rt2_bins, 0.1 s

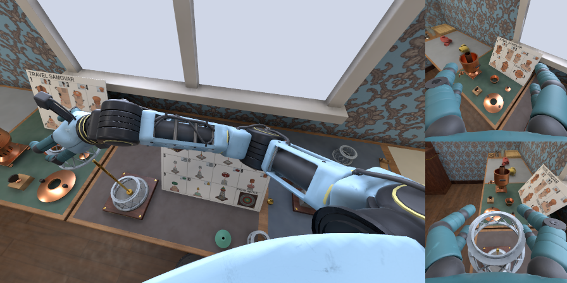R 461 243 413, 47 79 -40, 86 -51 0, 62, tips 19 -39 131, 19 39 131, -19 47 131, -19 -48 131. L 471 500 509, 91 16 -38, 17 -98 0, 112, tips 19 66 131, 19 -66 131, -19 -66 131, -19 66 131. Base. Head -18 54. Camera 123 -20 723, 56 -18 -81, -31 -95 0

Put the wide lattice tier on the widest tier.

0 128 128 123 129 127 128 114 128 128 128 128 128 128 128 128 128 128 128 128 128 128 128 128 128 128 0 128 128 128 128 128 128 128 128 128 128 128 128 128 128 128 128 128
